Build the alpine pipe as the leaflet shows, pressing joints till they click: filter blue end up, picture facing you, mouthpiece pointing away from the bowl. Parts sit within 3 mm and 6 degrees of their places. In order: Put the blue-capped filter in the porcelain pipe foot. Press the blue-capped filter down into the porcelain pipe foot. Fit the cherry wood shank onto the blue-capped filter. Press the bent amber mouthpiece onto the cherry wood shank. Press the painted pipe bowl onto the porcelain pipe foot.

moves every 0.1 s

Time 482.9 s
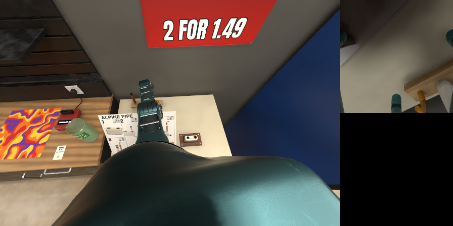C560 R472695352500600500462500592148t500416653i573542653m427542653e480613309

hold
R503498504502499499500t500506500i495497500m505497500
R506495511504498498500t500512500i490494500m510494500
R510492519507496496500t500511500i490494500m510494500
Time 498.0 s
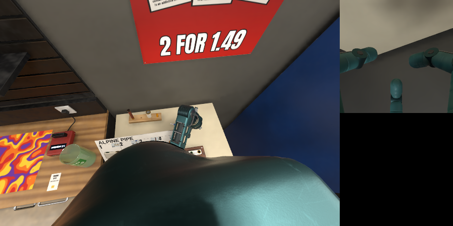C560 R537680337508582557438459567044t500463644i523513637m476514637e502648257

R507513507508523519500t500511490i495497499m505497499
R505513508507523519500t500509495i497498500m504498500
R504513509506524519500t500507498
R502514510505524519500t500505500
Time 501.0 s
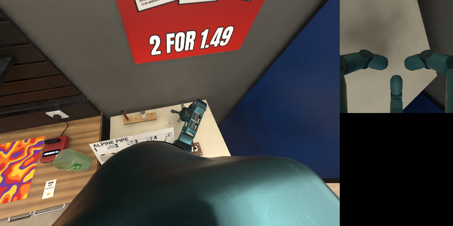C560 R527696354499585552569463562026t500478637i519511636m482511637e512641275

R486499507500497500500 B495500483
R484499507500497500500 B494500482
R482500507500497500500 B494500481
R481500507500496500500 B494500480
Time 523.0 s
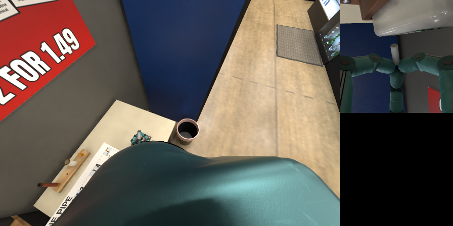C560 R452693317484532594418444505004t500489637i511506637m494503636e505649236

R501502498
R501505496500500499500
R501506496
R501505497501500500500
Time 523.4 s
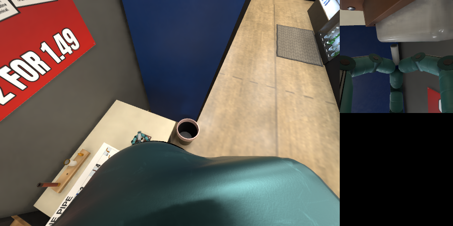C560 R453695316484531594417444505004t500489637i511506637m494503636e505649236

R501506497
R500506497
R500506497
R500505497
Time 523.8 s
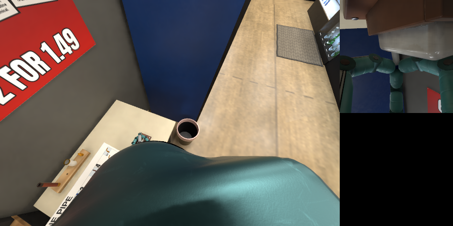C560 R453697315484531594417444505004t500489637i511506637m494503636e505649236

R500503498
hold
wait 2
Rt500502499i497498498
Rt500501500i499500500
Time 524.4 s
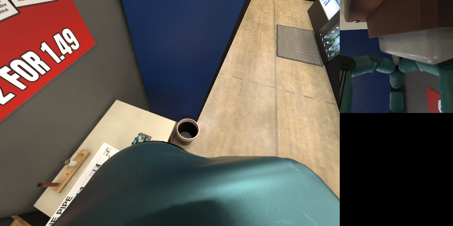C560 R453698314484531594417444505004t500489637i511506637m494503636e505649236

Rt500499500i501501500m499501500
Rt500498500i502501500m498501500
Rt500497500i502501500m497502500
Rt500497500i503502500m497502500
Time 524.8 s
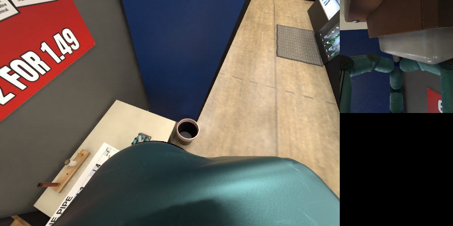C560 R453698314484531594417444505009t500486637i513508637m492505636e505649236

Rt500495499i504502499m492504500
Ri502501499
hold
Rm498501501
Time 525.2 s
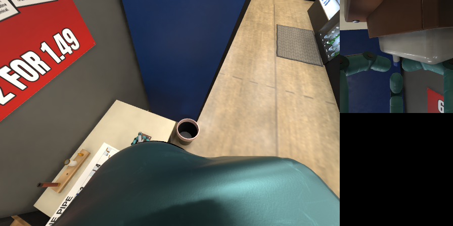C560 R453698314484531594417444505019t500482636i515509636m485509637e505649236

hold
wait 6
R501499499
R501498498
R500497497
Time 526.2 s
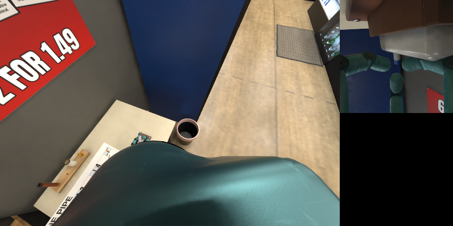C560 R453697314484531594417444505019t500482636i515509636m485509637e505649236

R500494495
R502490491499499498500
R502490491497498494500
R501491494495496489500
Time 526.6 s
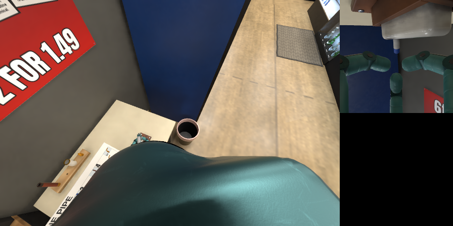C560 R453694310484535592414449504019t500482636i515509636m485509637e508649236

R500492497494494484500
R500493499492492480500
R500493500491490478500
R500492500490488477500
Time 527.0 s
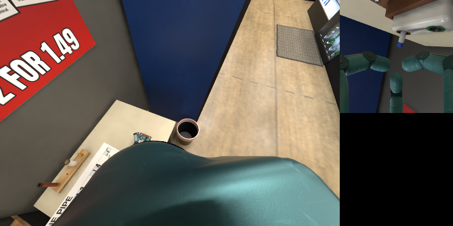C560 R454691310485551585403478496019t500482636i515509636m485509637e506649236

R500492501489486476500
R500493501489485477500
R499493502488483478500
R499492502487482479500
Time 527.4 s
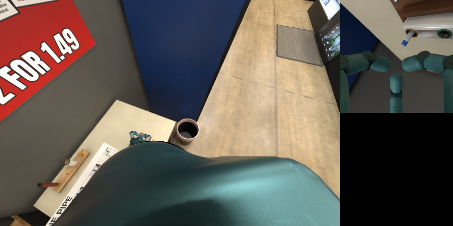C560 R453688310487570571404508474019t500482636i515509636m485509637e504649236

R499492502487481480500
R499493503487480481500
R500493503486479482500
R500492503486478484500
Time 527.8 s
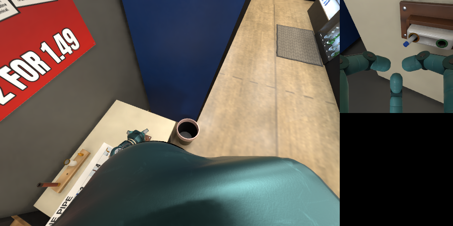C560 R453685311490586551421524443019t500482636i515509636m485509637e501650237

R499492504486478486500
R499493504485477487500
R499493504485477489500
R499493504486479491500
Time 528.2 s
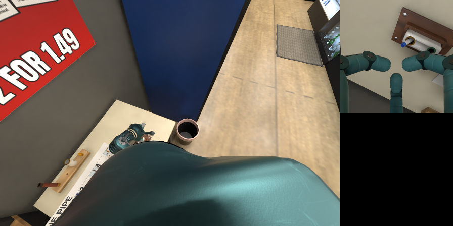C560 R453682312493596527449520416019t500482636i515509636m485509637e497650240

R499494504487481493500
R500495503489484495500
R500495502491487496500
R500496502493489497500
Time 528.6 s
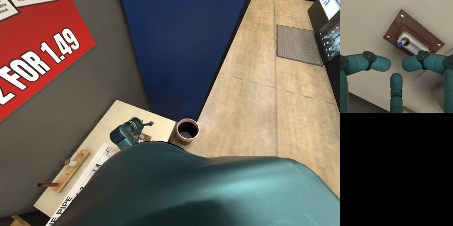C560 R453680313496599511471509405019t500482636i515509636m485509637e492650244

R500498501495493499500
hold
hold
R500500500500500500500m499500500
Rt500492507i507504507m493504507
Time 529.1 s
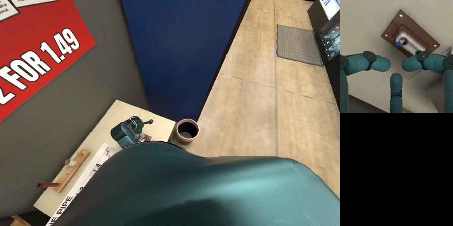C560 R453680313496600507475506403020t500482636i516509637m485509637e491649246

Rt500474516i524514516m476514516
Rt500450517i541524517m459524517
Rt500450509i547527508m452527508
Rt500462500i532518501m468519501
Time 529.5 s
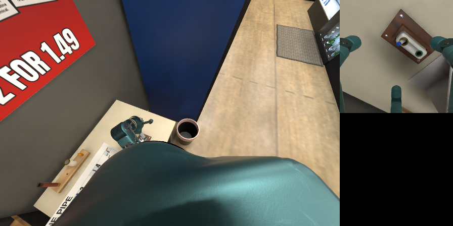C560 R453680313496600507475506403126t500428655i561535655m439536655e491649246

Rt500481497i519511497m482511497
hold
hold
R500502502496500499500t500503500i499500499m500500499
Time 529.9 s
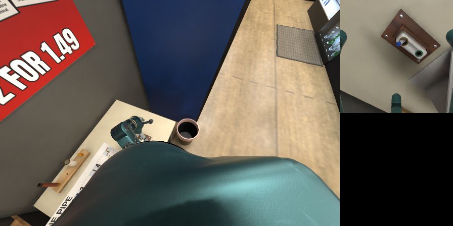C560 R453680313496600507475506403148t500416652i573542653m428542653e491649246

R500505504491501498500t500515500i494496500m505497500
R499507506488502497500i490494500m509495500
R498508507486503497500i490494500m509495500
R499509508484503497500t500504499i491495499m509495499
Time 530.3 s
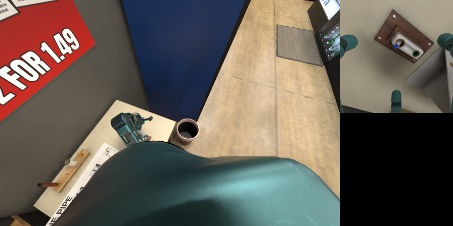C560 R453683315500599488472488405125t500431653i561535653m438536653e486648254

R499509508483503496500t500503500i491495500m509495500
R499508508484502496500t500504500i490494500m509495500
R499507507487502497500t500506500i489494500m510494500
R499506506489502497500t500507500i490494500m509495500
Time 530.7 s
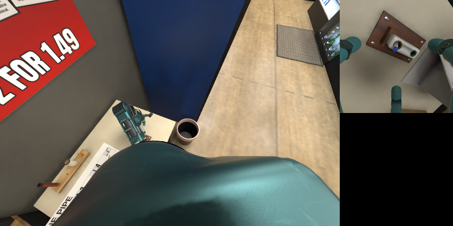C560 R452687317505594466468469411102t500437652i549528652m449529653e479644266

R500505504492502498500t500508500i490494500m510495500
R500503502496501499500t500508500i490494500m510494500
Rt500508500i490494500m510494500
Rt500508500i490494500m510494500
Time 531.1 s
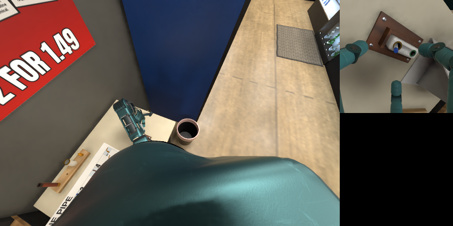C560 R452688318506592460466464413077t500447652i537522653m461523653e477642271

Rt500509500i490494500m511494500
Rt500512500i489494500m511494500
Rt500512500i489494500m511494500
R501500500t500512500i489494500m511493500 B500500501
